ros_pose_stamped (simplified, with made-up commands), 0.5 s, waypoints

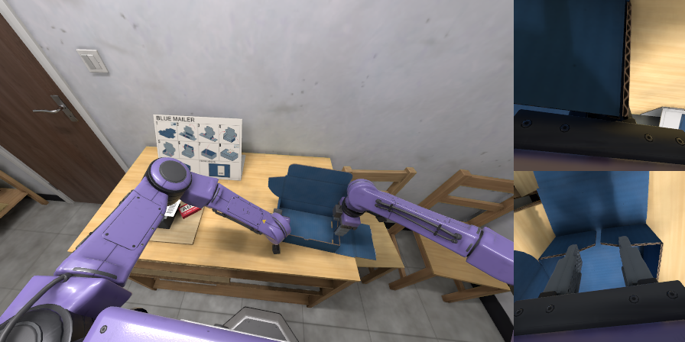R 484 -242 79, 2 0 -100, -100 4 -2, 49. L 506 -9 29, 61 -3 -79, 6 100 1, 14. Base. Head 9 48. Camera 121 14 735, 66 10 -74, 16 -99 0
right_pose: {position: {x: 0.4839, y: -0.2423, z: 0.0785}, orientation: {x: -0.693, y: 0.721, z: -0.007, w: 0.007}}
right_gripper: {position: 0.0494}
left_pose: {position: {x: 0.5058, y: -0.0094, z: 0.0293}, orientation: {x: 0.029, y: 0.947, z: -0.005, w: 0.321}}
left_gripper: {position: 0.0142}
base: {forward: 0.0000, left: 0.0000, turn_left: 0.000}
head: {pan: 0.157, tilt: 0.839}

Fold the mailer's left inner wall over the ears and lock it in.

right_pose: {position: {x: 0.4815, y: -0.2750, z: 0.1030}, orientation: {x: -0.578, y: 0.816, z: -0.002, w: 0.002}}
right_gripper: {position: 0.0102}
left_pose: {position: {x: 0.5093, y: -0.0062, z: 0.0179}, orientation: {x: 0.023, y: 0.945, z: 0.001, w: 0.325}}
left_gripper: {position: 0.0127}
base: {forward: -0.0002, left: 0.0000, turn_left: -0.001}
